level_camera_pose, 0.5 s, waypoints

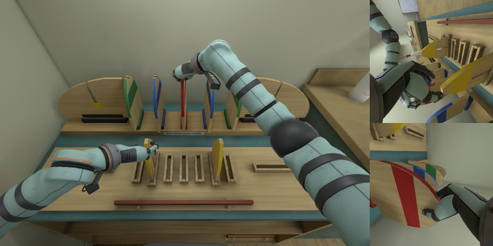R -8 347 557, -2 72 70, -100 3 -7, 6, tips 14 29 104, 19 48 107, 4 47 106. L -127 420 290, 0 60 80, -100 -1 0, 37, tips 13 -15 104, 18 -64 105, 3 -64 105. Base. Head 0 42. Camera 650, 0 73 68, 100 0 0
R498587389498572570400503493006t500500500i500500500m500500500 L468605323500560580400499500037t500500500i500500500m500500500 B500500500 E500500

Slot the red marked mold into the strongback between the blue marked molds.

R498586395498571570400503494000t502521490i498487495m500491496 Lt500501500
